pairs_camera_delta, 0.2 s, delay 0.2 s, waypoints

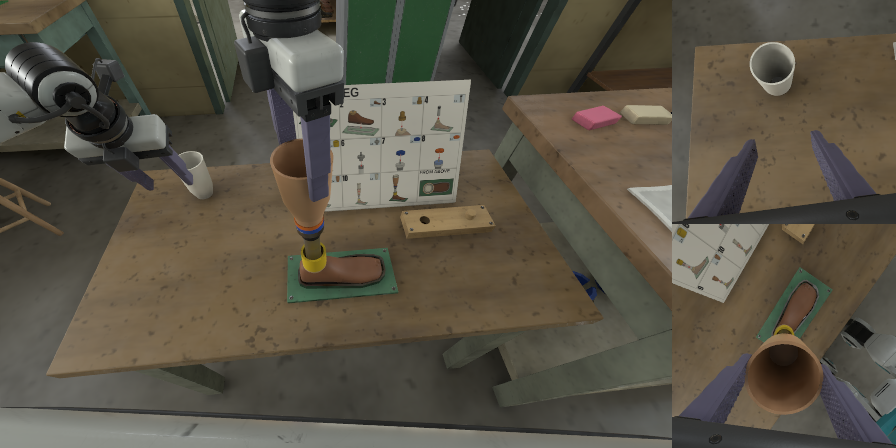R -45 -74 376, 0 61 79, 50 69 -53, 80. L -343 -89 569, -7 29 95, 98 -15 12, 67. Base. Head 2 53. Camera 577, 0 -61 -79

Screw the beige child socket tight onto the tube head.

R: position x=+0 y=-1 z=+0 rotation rx=+0.0 ry=+18.3 rz=+24.0 grip=-7 | L: position x=+0 y=+0 z=+0 | base forward=+0 left=+0 turn_left=+0.0 | head pan=+0.0 tilt=-0.1
